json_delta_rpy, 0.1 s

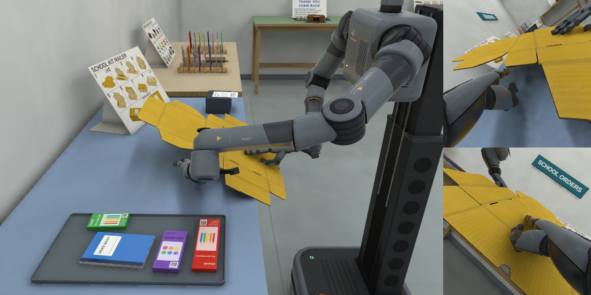R 410 8 794, 55 13 -82, 80 19 57, 54, tips 45 83 84, 34 147 92, 6 160 92, -23 150 88. L 637 232 848, 10 -25 -96, -35 90 -27, 51, tips 33 -81 94, 34 -144 95, 6 -153 101, -22 -144 97. Base. Camera 547 1212 1470, 1 -90 -44, -100 -1 0

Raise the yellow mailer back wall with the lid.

{"right": {"position": {"x": -0.7, "y": -0.1, "z": 1.9}, "rotation": {"roll": -0.2, "pitch": 1.0, "yaw": -0.1}, "grip": 0.55, "thumb": {"thumb_x": -3.0, "thumb_y": 3.4, "thumb_z": -3.1}, "index": {"index_x": 0.0, "index_y": -0.8, "index_z": 2.2}, "middle": {"middle_x": 0.0, "middle_y": 2.3, "middle_z": -3.2}}, "left": {"position": {"x": 1.6, "y": -10.3, "z": -0.2}, "rotation": {"roll": -0.2, "pitch": 0.1, "yaw": -0.3}, "grip": 0.52, "index": {"index_x": -0.1, "index_y": -0.6, "index_z": -1.4}}}
